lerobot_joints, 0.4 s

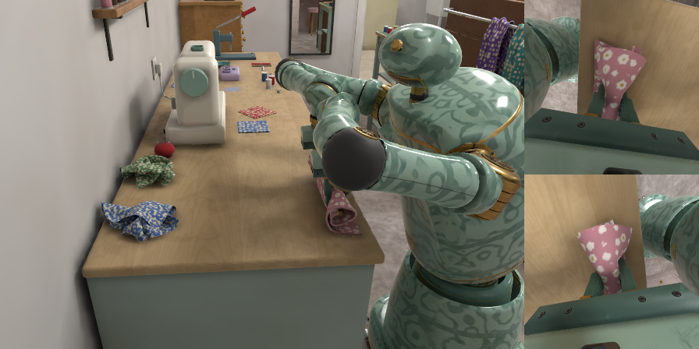R joints 127 31 -82 135 146 -112 52, 392 -93 184, -6 0 -100, -100 2 6, 25. L joints 138 24 -92 131 143 -98 43, 394 60 183, -5 1 -100, 100 -3 -5, 24. Torso joints 65. Base. Camera 622 902 686, -6 -89 -46, -100 7 0
{"right_j1.pos": 127.2, "right_j2.pos": 31.1, "right_j3.pos": -82.3, "right_j4.pos": 134.7, "right_j5.pos": 146.4, "right_j6.pos": -111.8, "right_j7.pos": 52.4, "right_grip.pos": 22, "left_j1.pos": 137.7, "left_j2.pos": 24.2, "left_j3.pos": -92.3, "left_j4.pos": 130.5, "left_j5.pos": 142.8, "left_j6.pos": -98.4, "left_j7.pos": 42.7, "left_grip.pos": 21, "t1.pos": 64.9, "forward.pos": 0.0, "left.pos": 0.0, "turn_left.pos": 0.0}

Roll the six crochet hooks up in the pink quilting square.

{"right_j1.pos": 124.6, "right_j2.pos": 31.5, "right_j3.pos": -83.9, "right_j4.pos": 134.4, "right_j5.pos": 140.5, "right_j6.pos": -112.6, "right_j7.pos": 51.5, "right_grip.pos": 18, "left_j1.pos": 135.1, "left_j2.pos": 24.0, "left_j3.pos": -94.2, "left_j4.pos": 129.6, "left_j5.pos": 137.0, "left_j6.pos": -98.3, "left_j7.pos": 42.2, "left_grip.pos": 17, "t1.pos": 65.0, "forward.pos": 0.1, "left.pos": 0.0, "turn_left.pos": 0.0}
